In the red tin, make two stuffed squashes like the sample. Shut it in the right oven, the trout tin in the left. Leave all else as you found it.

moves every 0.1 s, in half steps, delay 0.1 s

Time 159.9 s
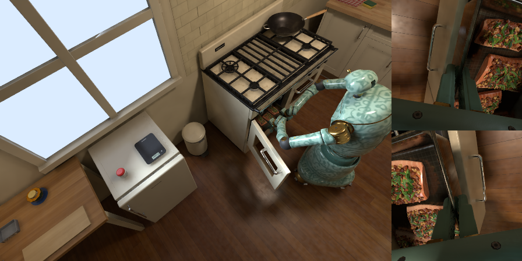C559 R645922521476592530558539428007e713844543 L616922497477593530442462572007e618842415

R484498523500500500500 L486500524499500498500
R466502550499500498500 L468504549496498498500
R457502562499500498500 L459504561497498499500
R458500559500500500500 L462502557498498501500
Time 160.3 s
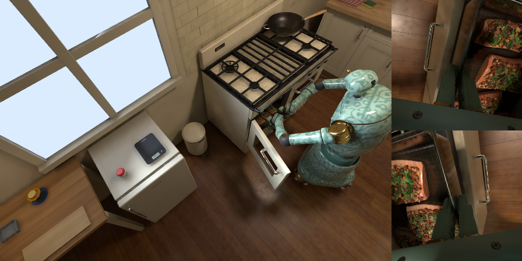C559 R639924529478594527559535427007e711842543 L610924506480594526440467573007e620842425

R465504548501500502500 L470504548500498500500
R473508537501500502500 L477510536
R485510522 L487512521502500503500
R492510509 L494512510
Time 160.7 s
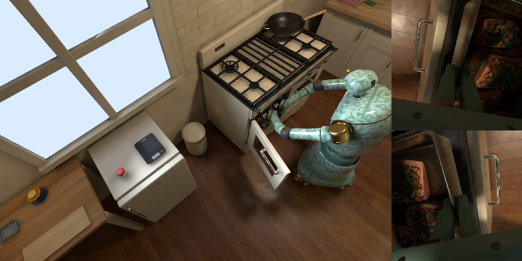C559 R633927537479595524561532427007e708842540 L605927513482595524439470573007e626842436

L498506504
R498496501
hold
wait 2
R498496501 L500500500
